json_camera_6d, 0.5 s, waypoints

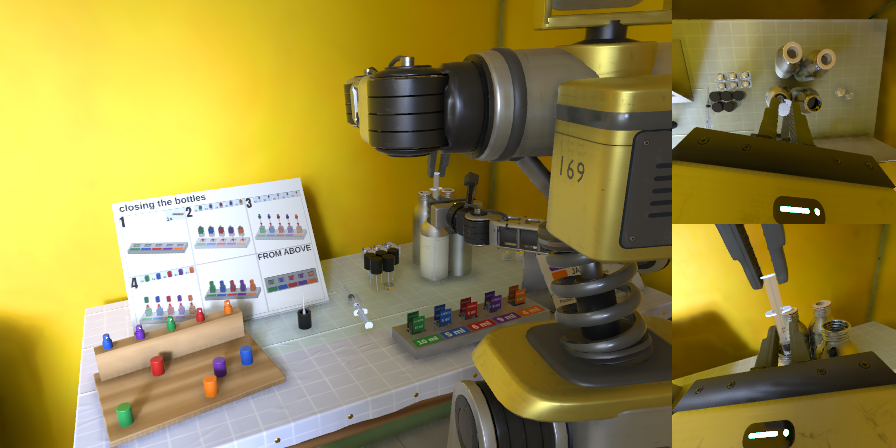R 241 -55 1228, -23 -30 93, 97 -11 20, 15. L 237 -125 1209, -1 79 62, 99 -9 13, 16. Base. Camera 1293, -4 -95 -31
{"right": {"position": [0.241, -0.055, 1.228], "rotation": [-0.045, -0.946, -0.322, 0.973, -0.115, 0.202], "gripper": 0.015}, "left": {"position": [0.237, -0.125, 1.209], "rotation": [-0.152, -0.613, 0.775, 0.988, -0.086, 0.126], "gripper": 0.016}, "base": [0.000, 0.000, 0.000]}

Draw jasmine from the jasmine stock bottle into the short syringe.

{"right": {"position": [0.242, -0.052, 1.228], "rotation": [-0.049, -0.951, -0.304, 0.973, -0.114, 0.201], "gripper": 0.000}, "left": {"position": [0.237, -0.122, 1.210], "rotation": [-0.151, -0.614, 0.774, 0.989, -0.086, 0.124], "gripper": 0.026}, "base": [0.000, 0.000, 0.000]}
